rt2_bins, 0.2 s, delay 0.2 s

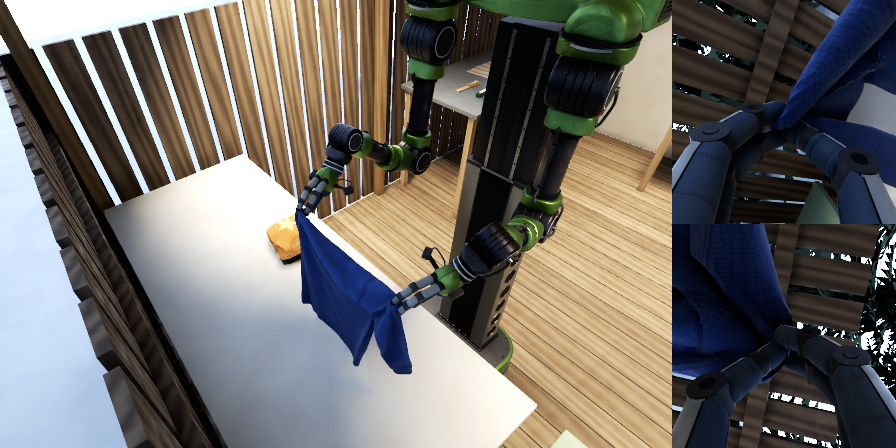R 596 -138 457, 90 40 -15, 4 27 96, 0, tips 0 -5 145, 12 2 147, -12 6 147. L 595 220 413, 95 -23 -20, -26 -25 -93, 0, tips 0 5 146, 12 -6 147, -12 -4 147. Base. Camera 1004 590 1134, -43 -62 -66, -79 61 -5

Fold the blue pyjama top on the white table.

0 127 128 128 128 127 129 255 128 128 128 128 128 128 128 128 128 128 128 129 130 127 128 255 128 128 128 128 128 128 128 128 128 128 128 128
